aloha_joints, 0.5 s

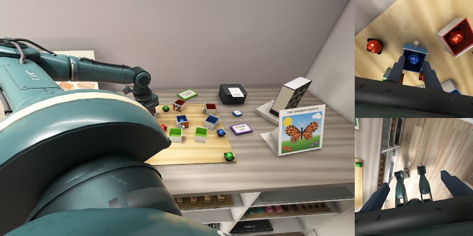R joints 127 31 -97 98 -57 98 -113, 403 -106 351, 0 0 -100, 0 -100 0, 110. L joints 66 111 -89 109 92 -67 100, 241 557 59, 0 0 -100, 97 23 0, 39. Torso joints 367. Base. Head 57 40. Camera 76 71 504, 42 64 -65, 84 -55 0
[1.155, 1.944, -1.545, 1.902, 1.600, -1.177, 1.752, 0.35, 2.211, 0.541, -1.686, 1.702, -0.999, 1.715, -1.968, 1.00, 0.367, 0.000, 0.000, 0.000, 0.988, 0.705]

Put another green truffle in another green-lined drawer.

[1.156, 1.959, -1.535, 1.909, 1.607, -1.188, 1.709, 0.36, 2.211, 0.541, -1.686, 1.703, -0.999, 1.715, -1.968, 1.00, 0.367, 0.000, 0.000, 0.000, 0.987, 0.705]
